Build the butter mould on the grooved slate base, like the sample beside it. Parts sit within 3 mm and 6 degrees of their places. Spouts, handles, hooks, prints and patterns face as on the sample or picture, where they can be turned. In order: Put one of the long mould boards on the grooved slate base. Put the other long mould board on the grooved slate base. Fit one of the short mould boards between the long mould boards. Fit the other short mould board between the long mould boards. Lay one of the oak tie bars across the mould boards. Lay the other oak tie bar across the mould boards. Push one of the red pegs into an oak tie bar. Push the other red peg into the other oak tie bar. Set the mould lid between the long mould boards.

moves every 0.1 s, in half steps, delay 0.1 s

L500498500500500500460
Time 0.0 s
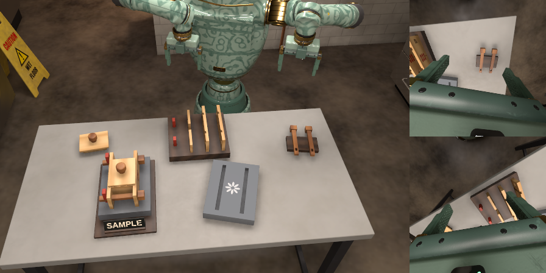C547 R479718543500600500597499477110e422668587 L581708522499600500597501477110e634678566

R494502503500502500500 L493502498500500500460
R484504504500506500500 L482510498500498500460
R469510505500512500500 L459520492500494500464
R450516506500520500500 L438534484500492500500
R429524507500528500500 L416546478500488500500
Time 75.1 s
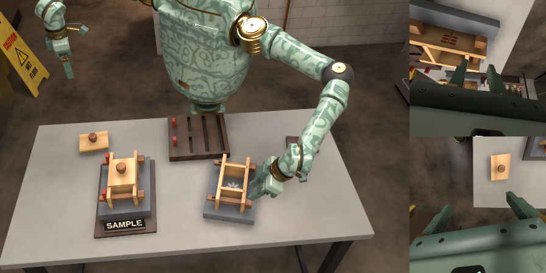C547 R379702520500600500532500405110e375648592 L534742416449585509482500402040e597674471

B491491500
B482483500
B477477500
B478477500
B484484500
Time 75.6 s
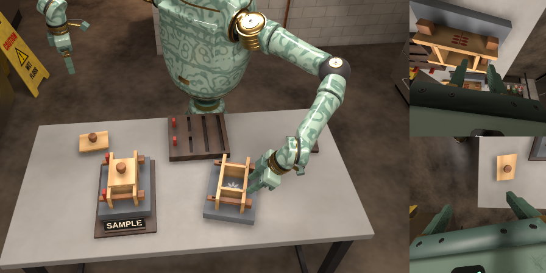C547 R378702529500600500532500405110e374648601 L533742425449585509482500402040e596674480

B493493500
hold
hold
hold
hold
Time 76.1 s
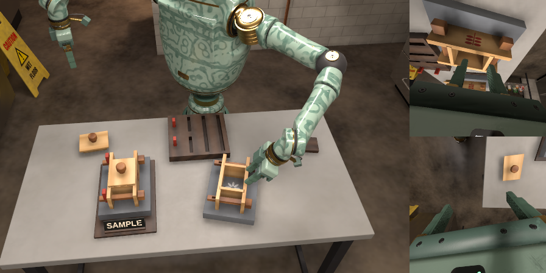C547 R378702535500600500533500405110e373648607 L532743431449585509482500402040e596674486

hold
hold
hold
hold
hold
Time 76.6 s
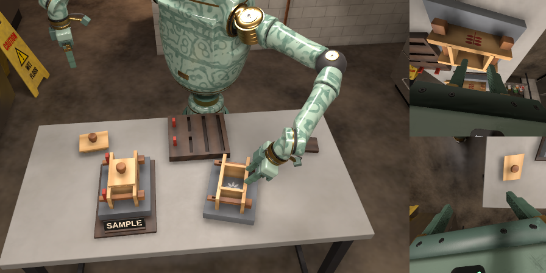C547 R378702535500600500532500405110e373648607 L532742431449585509482500402040e596674486

L494500508499508499503
L488502520500518497500
L475502538499532493500
L465504553497546491500
L457506563495556491500
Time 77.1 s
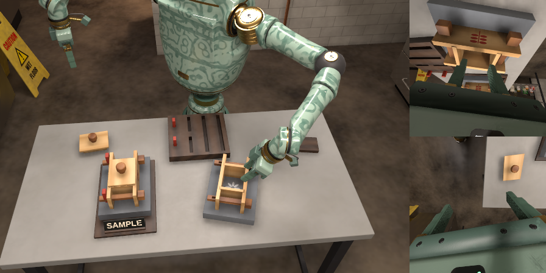C547 R378702535500600500532500405110e373648607 L529743436453587515469500405043e595675485

L453506567493562490500
L452504568493564490500
L453506567492564491500
L452506565490564493500
L452506565492564494500
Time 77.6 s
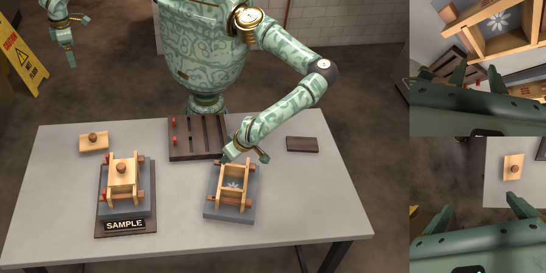C547 R378702535500600500532500405110e373648607 L517744454475592530422499438043e588678479

L453506564490564496500
L452506562489562497500
L450504564489562497500e443508469
L452504562489564500500e439504470
L450504561489564503500
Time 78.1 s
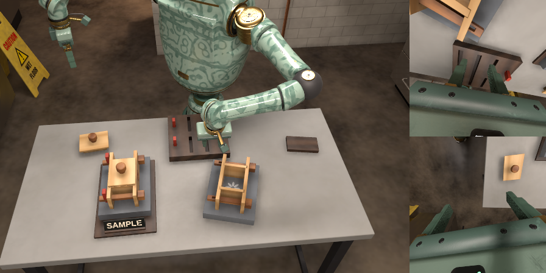C547 R378702535500600500532500405110e373648607 L504746471498596528400500494043e574682471

L449506562489562503500
L448506561490562504500
L446504559490564507500
L448504561490564507500
L448504561491564508500
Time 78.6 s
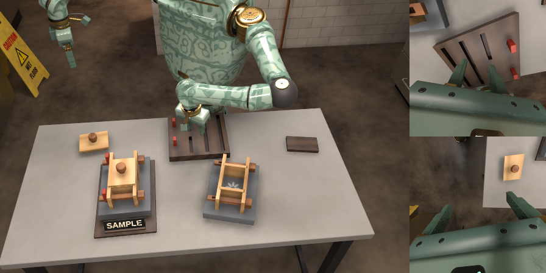C547 R378702535500600500532500405110e373648607 L489748488509598515415500553043e554684464

L445504561493562510500
L443504562494562511500
L446506562494562511500
L449506560497560511500
L456510550498550510500
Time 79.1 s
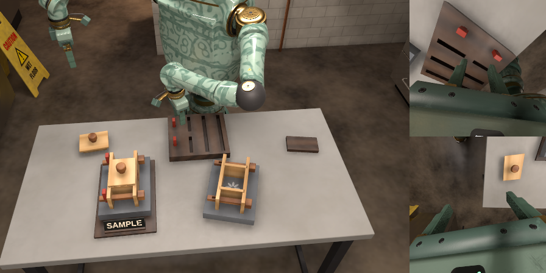C547 R378702535500600500532500405110e373648607 L474750505506600502461500592043e531685463

L467516537498536507500
L484522521500520506500
L494524508500508503500
L500516500
L500504500
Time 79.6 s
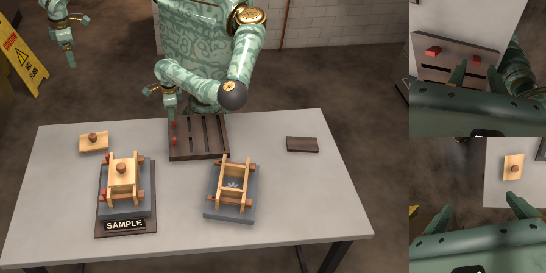C547 R378702535500600500532500405110e373648607 L467755513501600500490500600043e520688466

hold
hold
L503508500
L503518500501500501500
L503530500
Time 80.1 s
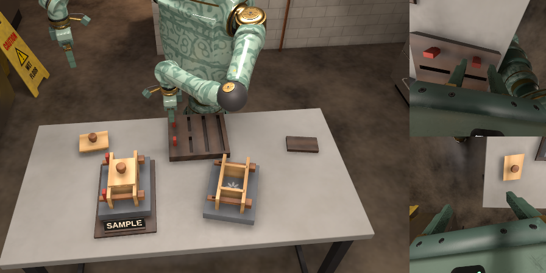C547 R378702535500600500532500405110e373648607 L467757513500600500490500600043e520688466

L501538499
L501534499
L501522501
L501510501
hold
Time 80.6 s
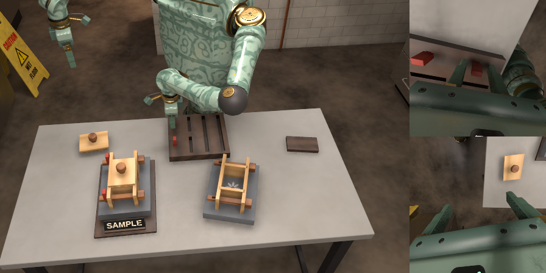C547 R378702535500600500532500405110e373648607 L467765513500600501490499600043e521693467

hold
L500498500500500500460
L500500500500500500460
L500500500499500501469
hold
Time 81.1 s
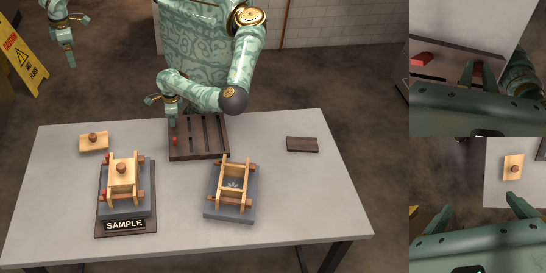C547 R378702535500600500532500405110e373648607 L467765513500600500490500600019e521693467

L501500501500500500500
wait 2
L500486500
L500470500
L504448496
L510436488500502500500
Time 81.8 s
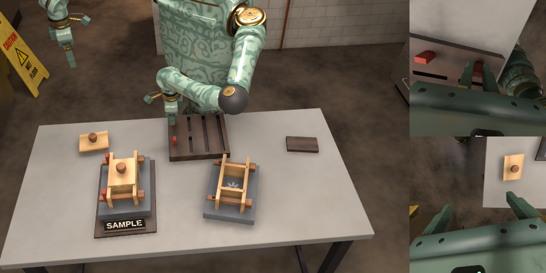C547 R378702535500600500532500405110e373648607 L467762513499600500490500600019e521692466

L526448467500506500500
L544466445499508499500
L558476428500510497500
L566480418501512499500
L567482414500512500500
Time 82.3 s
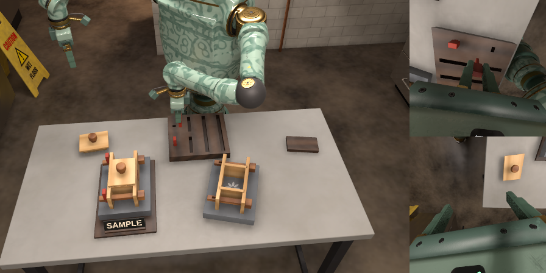C547 R377702535500600500532500405110e373648607 L476749501500600500496500600019e536681462

L570482414499512499500
L570482414499512499500
L569482413499512499500
L567484414499512499500
L567484417499512499500
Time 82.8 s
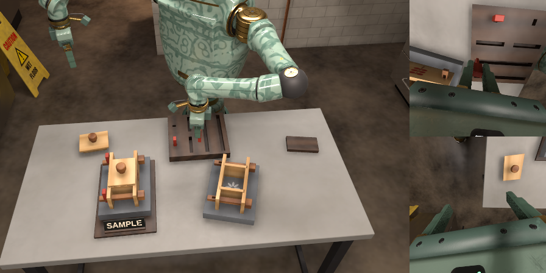C547 R378702535500600500532500405110e373648607 L495744477499600501508499600019e565674466

L561484425499510499500
L550488436499508499500
L532504458499506499500
L518518478
L506518492
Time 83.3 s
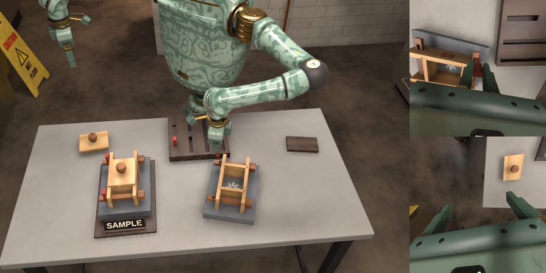C547 R378702535500600500532500405110e373648607 L509742459500600501517499599019e579673473

L501512499
L500508500
L500506500
hold
L500500503
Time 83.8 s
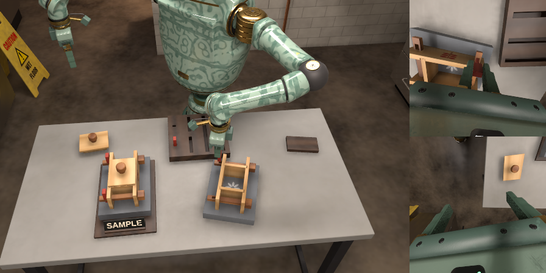C547 R378702535500600500532500405110e373648607 L510745458500600500517500599019e579674473

hold
hold
hold
L503502500
L507504502
L507506502
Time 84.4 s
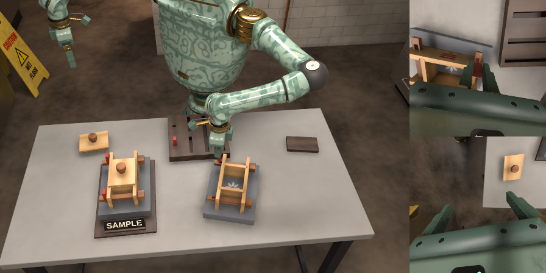C547 R378702535500600500532500405110e373648607 L510746458500600500517500599019e579674473

L506508503
L504510502
L501510501
L500510500
L500510500
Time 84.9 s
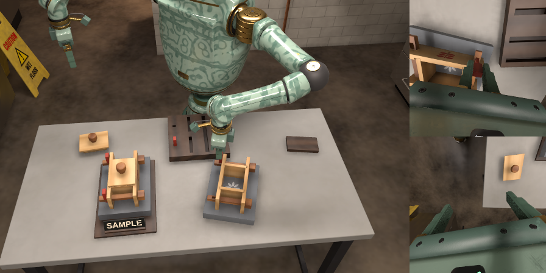C547 R378702535500600500532500405110e373648607 L511748458500600500517500599019e580675473

L501512501
L501514501
L500514500
L500516500
L501516501
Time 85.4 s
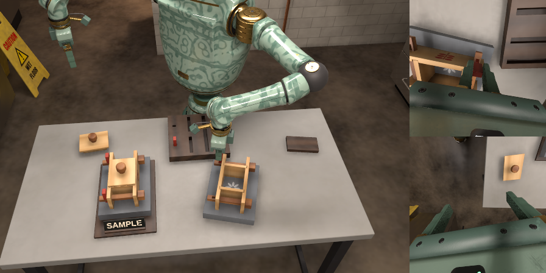C547 R378702535500600500532500405110e373648607 L511750458500600500517500599019e579675473

L501516501
L501518501
L501518501
L501516501
L501516501
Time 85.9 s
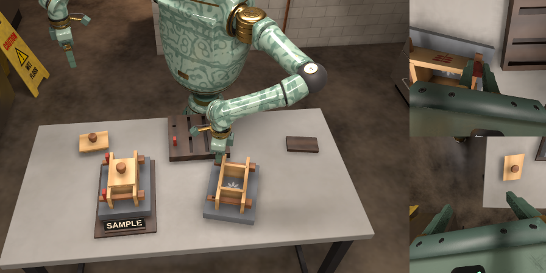C547 R378702535500600500532500405110e373648607 L511753458500600500517500599019e579676473

L501516501
L501516501
hold
hold
L501510501
